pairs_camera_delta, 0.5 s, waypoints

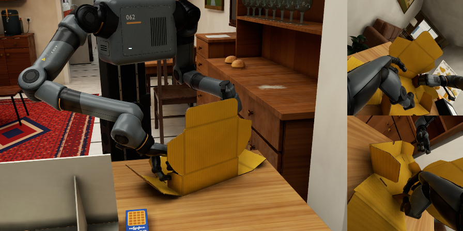R -2 198 1196, 32 95 3, 80 -29 52, 0, tips 17 35 107, 24 49 108, 6 45 63, -14 42 56. L 133 51 1351, -81 39 -45, -58 -34 74, 40, tips 17 -8 117, 27 -85 118, 6 -44 75, -13 -40 67. Base. Camera 589, -3 -95 -30

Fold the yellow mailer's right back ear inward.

R: position x=+0 y=+2 z=+1 rotation rx=+0.1 ry=-0.1 rz=+0.1 thumb thumb_x=+1 thumb_y=+7 thumb_z=-3 index index_x=-1 index_y=-7 index_z=-5 middle middle_x=+0 middle_y=+0 middle_z=+0 ring ring_x=+0 ring_y=+0 ring_z=+0 | L: position x=-9 y=+50 z=+19 grip=-1 thumb thumb_x=+0 thumb_y=+0 thumb_z=+0 index index_x=+0 index_y=+0 index_z=+0 middle middle_x=+0 middle_y=+0 middle_z=+0 ring ring_x=+0 ring_y=+0 ring_z=+0 | base forward=+0 left=+0 turn_left=+0.0
